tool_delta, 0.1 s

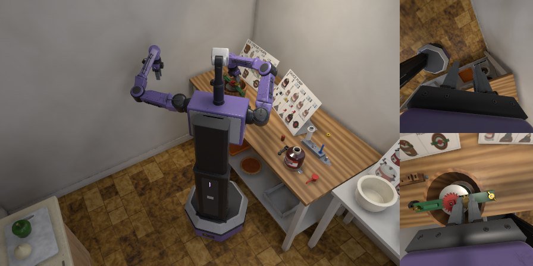R 224 1290 1750, 29 94 16, 49 0 -87, 14. L -353 1241 1759, 0 100 0, 12 0 99, 35. Base. Camera 2335, -3 73 69, 100 4 0

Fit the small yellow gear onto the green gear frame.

R500500500500500500486 L500500500 B500500500
